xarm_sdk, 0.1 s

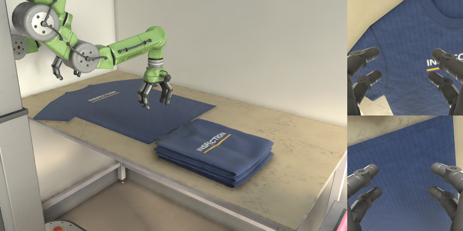R 400 -262 116, 0 1 -100, -96 27 1, 69, tips 18 -43 147, 18 42 146, -18 42 146, -18 -43 147. L 394 261 131, 0 0 -100, 97 -24 0, 70, tips 18 43 147, 18 -43 147, -18 -43 147, -18 43 147. Base. Camera -619 -1100 631, 74 54 -40, 60 -80 2
right.set_servo_cartesian([400.1, -262.2, 116.1, 179.6, 0.4, -105.4])
right.set_gripper_position(467)
right.move_thumb(18.4, -42.8, 146.7)
right.move_index(18.4, 42.4, 146.2)
right.move_middle(-18.4, 42.4, 146.2)
right.move_ring(-18.4, -42.8, 146.7)
left.set_servo_cartesian([393.7, 260.7, 131.0, -179.8, 0.1, 76.0])
left.set_gripper_position(469)
left.move_thumb(18.4, 43.1, 147.0)
left.move_index(18.4, -42.6, 146.9)
left.move_middle(-18.4, -42.6, 146.9)
left.move_ring(-18.4, 42.6, 146.8)
base.move(0.0, 0.0, 0.0)

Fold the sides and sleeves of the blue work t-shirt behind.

right.set_servo_cartesian([396.0, -278.4, 99.4, 179.9, 0.0, -97.9])
right.set_gripper_position(470)
right.move_thumb(18.4, -42.7, 146.6)
right.move_index(18.4, 42.8, 146.0)
right.move_middle(-18.4, 42.8, 146.0)
right.move_ring(-18.4, -43.1, 146.0)
left.set_servo_cartesian([392.1, 279.4, 107.3, -180.2, -0.2, 83.0])
left.set_gripper_position(471)
left.move_thumb(18.4, 42.9, 147.0)
left.move_index(18.4, -42.9, 146.9)
left.move_middle(-18.4, -42.9, 146.9)
left.move_ring(-18.4, 42.9, 146.9)
base.move(-0.1, 0.0, 0.0)
